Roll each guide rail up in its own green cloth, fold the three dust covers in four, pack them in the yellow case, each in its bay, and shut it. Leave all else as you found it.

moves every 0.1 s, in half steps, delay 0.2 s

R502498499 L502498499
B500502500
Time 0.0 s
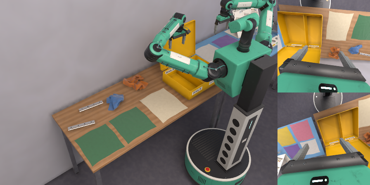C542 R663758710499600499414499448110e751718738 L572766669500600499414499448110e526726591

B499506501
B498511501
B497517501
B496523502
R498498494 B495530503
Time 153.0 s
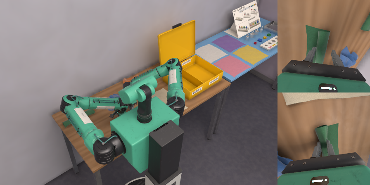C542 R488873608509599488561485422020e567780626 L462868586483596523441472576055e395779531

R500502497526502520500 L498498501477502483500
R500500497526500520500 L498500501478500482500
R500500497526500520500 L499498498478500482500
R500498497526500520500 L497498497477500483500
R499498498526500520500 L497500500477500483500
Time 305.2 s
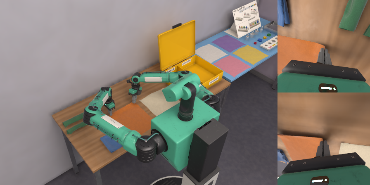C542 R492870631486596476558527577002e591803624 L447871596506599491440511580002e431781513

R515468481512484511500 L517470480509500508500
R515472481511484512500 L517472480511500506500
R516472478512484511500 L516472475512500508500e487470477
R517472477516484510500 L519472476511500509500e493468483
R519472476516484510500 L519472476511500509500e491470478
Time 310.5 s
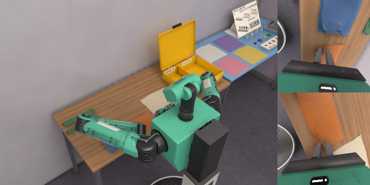C542 R530873581450583525466455582019e629808623 L485874546469586541449448569019e423786501

R506498492481514493500 L506496492488500489500
R506496492481514493503 L508498491486500491504e497484497
R506498489481514493500 L508498488486500491500e497484497
R508498488482514492503e497496503 L508496488489500491503e496488493
R508498488482514492500e497496503 L508498488489500491500
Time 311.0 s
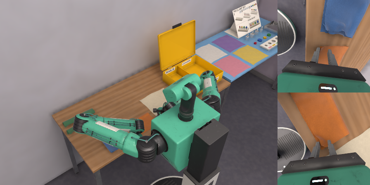C542 R532873579457589514476474593027e629806623 L487874544477593530444463574027e422782498

R509498486482514492504 L508498488488500489503
R508494488482512492500 L508494488488500492500
R508490488483514493500 L509492486489500494500
R511486488485518495500 L511486488491500492500
R511480488485520495500 L509478486493500492500
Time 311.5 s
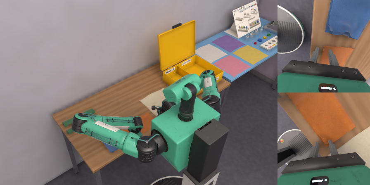C542 R534872575465594503488492599034e629805624 L489873541485597519442476578033e421780497

R509470486485522495500 L509470486493500495500
R508474488490516495500 L508474488495500497503
R503488492496506498500
R500498497
hold
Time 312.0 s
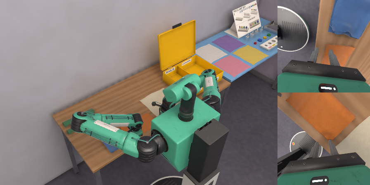C542 R536866573469595498502503600034e630803624 L491867538489598514441482579036e420776495

hold
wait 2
R496486501497516497500 L487486498499500498500
R490474504495530494500 L476474497
R486470505495534494500 L472468495499500498500
R486472505495534494500 L471470494
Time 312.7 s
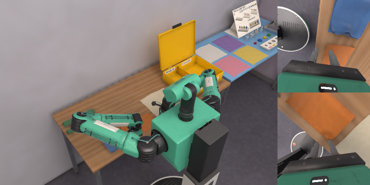C542 R535865573470595499511504599034e628803624 L489866538490599513441483579036e419773491

R487472503493534495500 L472472495499500498500e490470464
R489474502493534495500 L473472497496500498500e492476467
R487474503495534494500 L473472497e492480467
R487476503495532494500 L475474496499500498503
R486476502495532494500 L475476496497500497500
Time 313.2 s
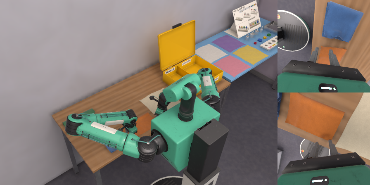C542 R532857575476597502543509590034e620802626 L482858537491599511441486579036e416767481

R487478501493534495500 L475476496
R487480501493534495500 L476476497499500498500
R487482501495534494497 L476478497
R486484502495532494497 L476480497497500500500
R486488499495532494500 L476482497496500498500
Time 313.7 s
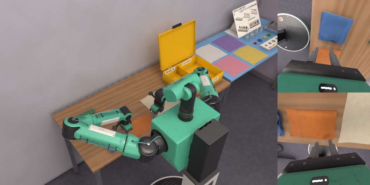C542 R528851576482598503570511571034e613800626 L474852537494599509440489579039e414763472

R486490499493534495500 L479482497
R486490499493534495500 L479484497499500498500
R487492498496534495500 L479486497499500498500
R486494499497534497500 L479486497499500498503
R483496499499534498500 L480488496497500500500
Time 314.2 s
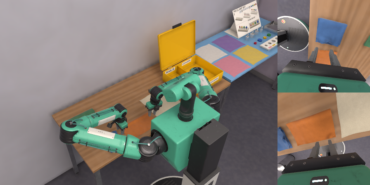C542 R523848576488599502589510544031e606801626 L468847536495600507440492580039e413762465

R482496497499534498500e476500500 L480488496
R482496497497534500500e473496497 L479488497499500498500
R483496496497534500500 L480488499
R483496496497534497500 L480488499
R482496497497536497500 L480488499497500500503e502492493
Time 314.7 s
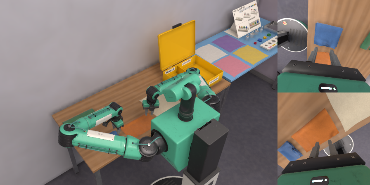C542 R518848576490599503599509512031e599801626 L461844536497600505440494580042e413761459

R480496496499536498500 L482490497
R480496496499534498500 L483490499
R481496493499534498500 L483490499499500498500
R482496495497534500500 L482490497
R479496494497534500500 L482492497
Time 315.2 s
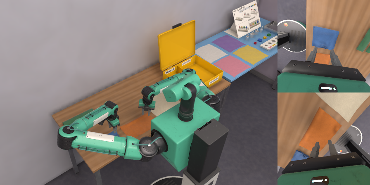C542 R512847575494600504597506478031e591802624 L456841535497600504440495580045e413760456

R480496496497534497500 L483492499497500500500
R482498492497534497500 L485490498
R483498493499534498500 L485492498499500498503
R482498492499534498500 L485492498
R482498492497536500500 L485492498
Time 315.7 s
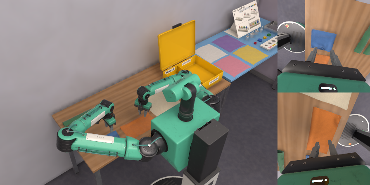C542 R506846573497600503585504447031e584804622 L450839535499600502440498580047e413761452

R484498490497534500500 L486492496497500500500
R485498492499534498500 L488492495
R485498492497534497500 L487492498499500498500
R485498492497534500500 L487492498
R486498491498534501500 L488492495
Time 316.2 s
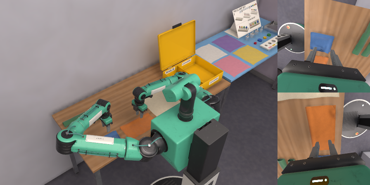C542 R501846571500600501560500420031e578806620 L445838534500600500440500580048e413761450

R486498491500534500500e481498493 L488492495
R488498492500534500500 L489492496
R486500493500534500500 L489492496
R485500492500536500500 L489492496
R486500491500534500500e483490496 L489494496e502494499
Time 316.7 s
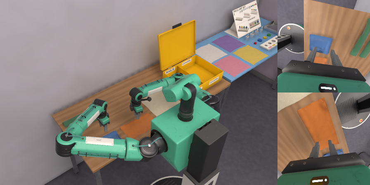C542 R496846569500600500533500406031e573807618 L442836533500600500440500580048e413762447

R488502489500534500500e484474500 L489494496
R488500492501534502500e485482498 L490492495
R488500492500534503500 L490492495
R488502492498534501500 L489494496
R486504491500534500500 L489494496
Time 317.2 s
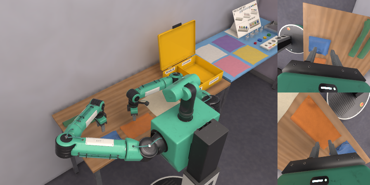C542 R492847567500600500500500400031e569804616 L438835532501600500440500580048e413761444

R486502491500534500500 L490494495
R489502491500534500500 L490494495
R489504491500534500500 L490494495
R488504489501534502500 L492494497
R488504489501536502500 L492494497
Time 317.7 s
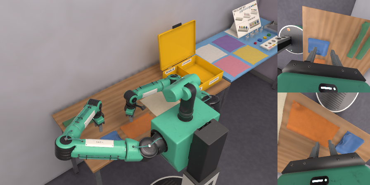C542 R488848564501600500467500406031e564807613 L434834531501600500440500580048e413762442

R486504491498536501500 L492494494
R488504492498534501500 L492494494
R489504491500534500500e486504491 L493494495
R491504489500534500500 L493494495
R491504489501534502500 L493496495
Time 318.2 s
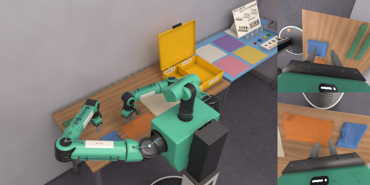C542 R483850562501600500435500424031e560809610 L431833530500600500440500580048e413762440

R489504491501532502500 L495496494
R495502494500518500500
R500500497500506500500 L502498499
L503498500
hold
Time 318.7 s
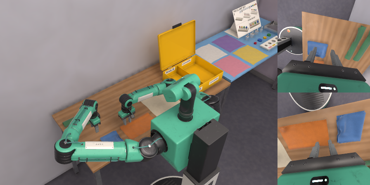C542 R481851560501600500420501440031e558811608 L429832529501600500440500580048e413762438

hold
hold
R506498500
L506496500
hold
hold
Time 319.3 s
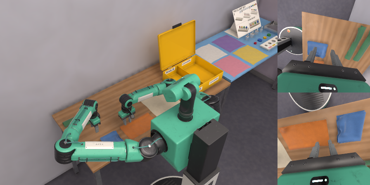C542 R481851560500600500420500441031e558811609 L429832529500600500440500580048e413762438

hold
R496534493502500499500
R491570487503498497500
R489574488503498495500
R493560492
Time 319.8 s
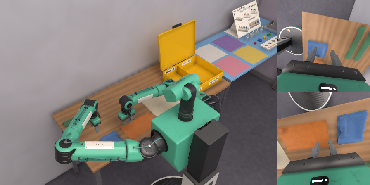C542 R480859558502600501420502440031e557815606 L429832529500600500440500580048e413762438

R499546496502500499500
R503536500e499510496
R504528499
R503522500
R502518499
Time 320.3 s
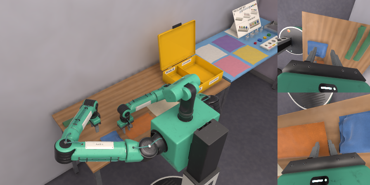C542 R479872557504600503420505440031e556819604 L429832529500600500440500580048e413763439

R501510502
R503504500
hold
hold
hold
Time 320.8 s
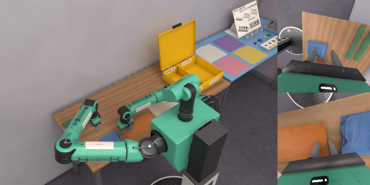C542 R479875557504600503420505440031e556821603 L429832529500600500440500580048e413762438

hold
R503500500
R503504500
R502504499
R502504499
R503504500
R503504500
R503504500
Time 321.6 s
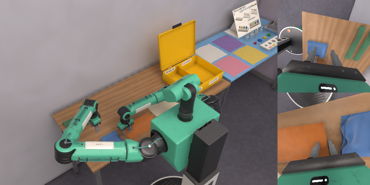C542 R479876557504600503420505440031e557822603 L429832529500600500440500580048e413762438

R503504500500500500494
R506504500
R507504502500500500490
R507504502
R507504502500500500493
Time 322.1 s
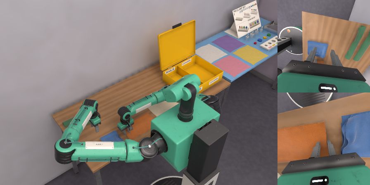C542 R479876558504600503420505440020e557822603 L429832529500600500440500580048e413762439

R508504503
R505504503500500500496
R507504505
R507504502500500500497
R507504502
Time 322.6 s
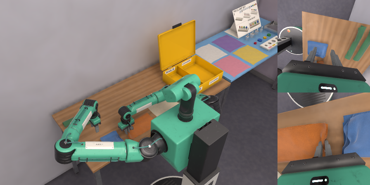C542 R480876559504600503420505440009e558822604 L429832529500600500440500580048e413763439

R507504502
R508504503
L503498500
hold
hold
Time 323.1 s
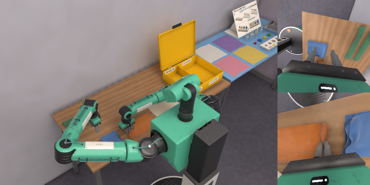C542 R481876559504600503420505440006e559822604 L429832529500600500440500580048e413762439

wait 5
R510486505497500505500
R515470511494500511500
R518462511491500514490
R516462510489500512500
R516466510491500511500
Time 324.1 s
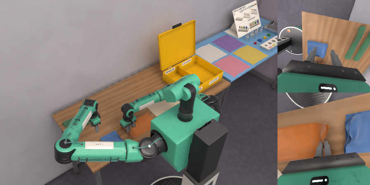C542 R483871561497600499420497440004e565821608 L429832529500600500440500580048e413763439

R518468511492500509500
R519472513494500508500
R520474514494500508500
R520476514492500509500
R520476514492500509500
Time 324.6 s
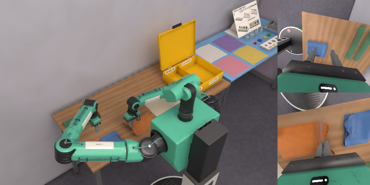C542 R488863564488599491421486441004e575820613 L429832529500600500440500580048e413763438

R522480513492500509500
R522484513492500509500
R523488514492500509500e543498513
R523490517494500511500
R524490519494500511500
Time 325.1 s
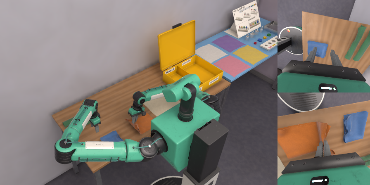C542 R493858568480597484423474442004e586820617 L429832529501600500440500580048e413762438

R526492517492500509500
R526492517492500509500
R529492517491500511500
R529496517491500511500
R526496517492500509500
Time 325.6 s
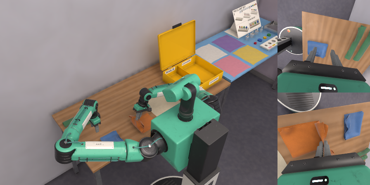C542 R500856573470593478426463444004e601822619 L429832529501600500440500580048e413762438

R516498510
R505498503
hold
hold
hold
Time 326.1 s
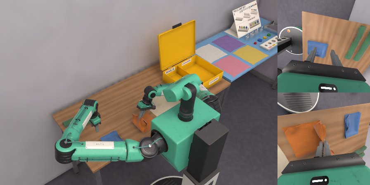C542 R503856576467591475427458446004e608822620 L429832529500600500440500580048e413762438

hold
hold
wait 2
Re502488506
Re500462516
Re500444521
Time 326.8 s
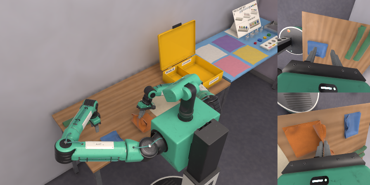C542 R503856576467591475427458446004e608821620 L429832529500600500440500580048e413762438

Re499434523
Re496434520
R504498499e496434517
Re493434514
Re492434512
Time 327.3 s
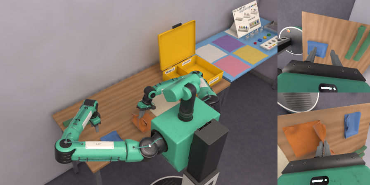C542 R503856576466591475427458446004e607804626 L429832529500600500440500580048e413762438

Re487434509
Re486444505
R503498500
hold
R503500500
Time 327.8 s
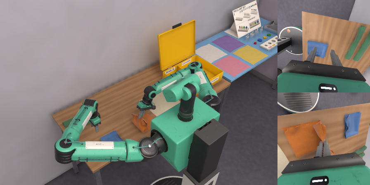C542 R503856576466591475427458446004e604789628 L429832529500600500440500580048e413762438

hold
hold
R514502507497500505500
R526508514494500508500
R530510519494498508500
R530510519495498510500
